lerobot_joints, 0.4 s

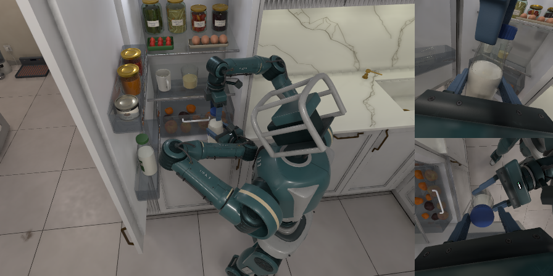R joints 122 20 -84 88 -58 107 -161, 393 -48 429, -1 1 -100, -83 56 1, 62. L joints 108 7 -101 136 23 -105 -68, 392 -52 341, 95 -27 -17, -28 -96 0, 64. Torso joints 486. Camera -93 624 1145, 43 -54 -72, -78 -62 0
{"right_j1.pos": 122.4, "right_j2.pos": 20.4, "right_j3.pos": -83.9, "right_j4.pos": 88.1, "right_j5.pos": -58.4, "right_j6.pos": 106.6, "right_j7.pos": -161.4, "right_grip.pos": 56, "left_j1.pos": 107.9, "left_j2.pos": 7.0, "left_j3.pos": -100.8, "left_j4.pos": 135.7, "left_j5.pos": 23.1, "left_j6.pos": -105.3, "left_j7.pos": -67.7, "left_grip.pos": 58, "t1.pos": 486.4}

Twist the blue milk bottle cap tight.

{"right_j1.pos": 122.4, "right_j2.pos": 20.9, "right_j3.pos": -83.6, "right_j4.pos": 88.8, "right_j5.pos": -58.5, "right_j6.pos": 106.2, "right_j7.pos": -161.1, "right_grip.pos": 45, "left_j1.pos": 108.0, "left_j2.pos": 7.0, "left_j3.pos": -100.7, "left_j4.pos": 135.8, "left_j5.pos": 23.0, "left_j6.pos": -105.5, "left_j7.pos": -67.7, "left_grip.pos": 50, "t1.pos": 486.6}
